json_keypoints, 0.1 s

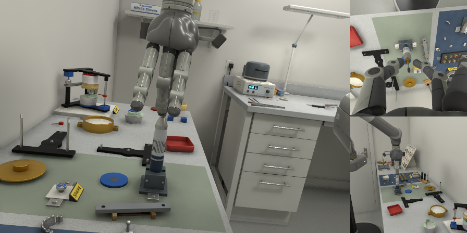R 481 -33 1053, -2 7 -100, -23 97 7, 21, tips 0 -23 176, 30 123 158, 0 21 178, -30 123 159. Camera 293 502 1181, 28 -92 -26, -94 -32 13
{"arm": {"points": [482.7, -41.4, 1172.6, 485.3, -52.8, 1051.4, 475.8, -12.6, 1054.4], "thumb": [0.0, -23.4, 175.8], "index": [30.3, 122.9, 158.4], "middle": [0.0, 21.3, 177.7], "ring": [-30.3, 122.7, 158.9]}}

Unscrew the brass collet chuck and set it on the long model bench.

{"arm": {"points": [479.2, -41.4, 1172.8, 476.7, -52.9, 1051.6, 484.8, -12.1, 1054.7], "thumb": [0.0, -23.9, 175.8], "index": [30.3, 123.7, 157.8], "middle": [0.0, 21.5, 177.7], "ring": [-30.3, 125.2, 156.3]}}
